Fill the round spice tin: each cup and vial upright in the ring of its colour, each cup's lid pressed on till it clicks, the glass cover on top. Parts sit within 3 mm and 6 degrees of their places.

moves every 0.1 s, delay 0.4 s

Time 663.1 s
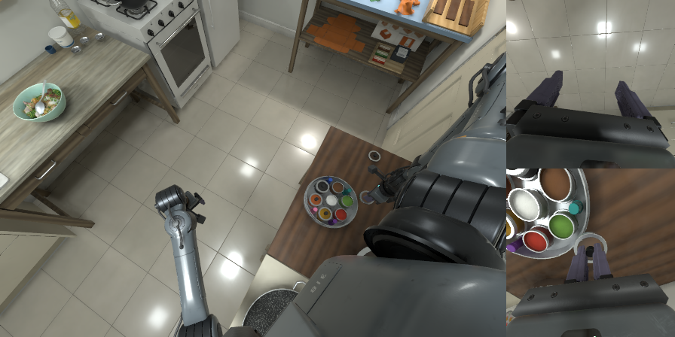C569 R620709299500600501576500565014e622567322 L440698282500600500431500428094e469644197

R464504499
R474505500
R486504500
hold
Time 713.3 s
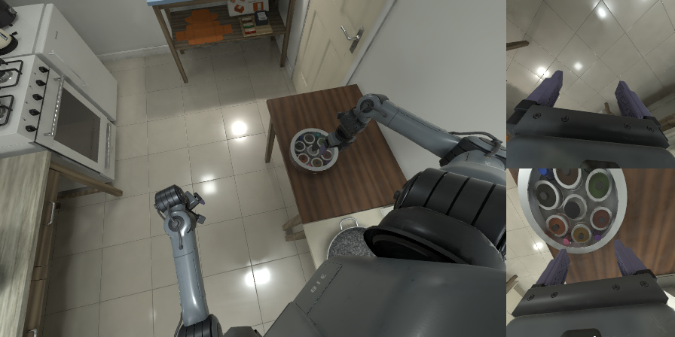C569 R586705350500600500598500520080e627608295 L437701283500600500430500428094e466647198

hold
hold
hold
hold
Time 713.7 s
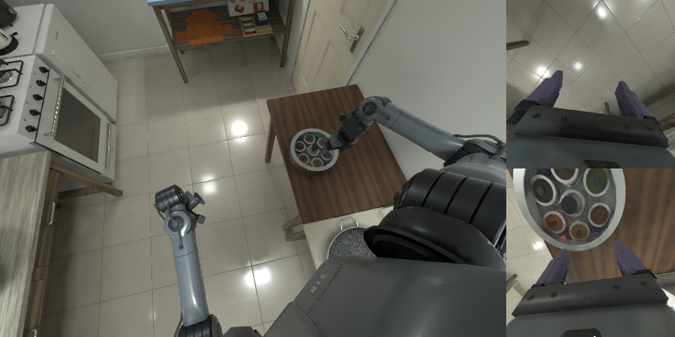C569 R586705349500600500598500520080e627608295 L437701283500600500430500428094e466647198

hold
hold
hold
hold
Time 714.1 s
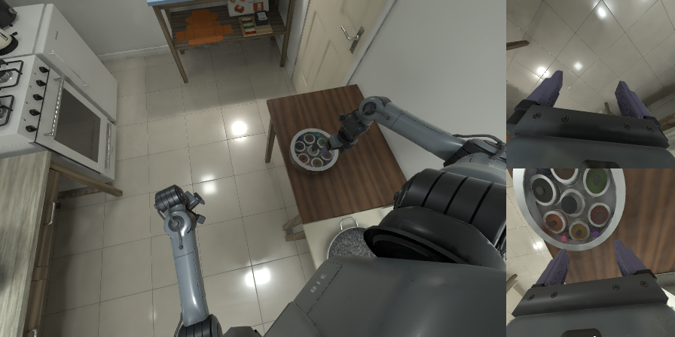C569 R586705349500600500598500520080e627608295 L437701283500600500430500428094e466647198

hold
hold
hold
hold
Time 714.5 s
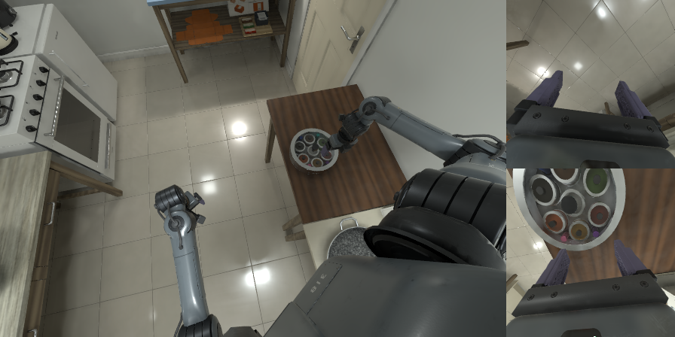C569 R586705349500600500598500520080e627608295 L437701283500600500430500428094e466647198

done
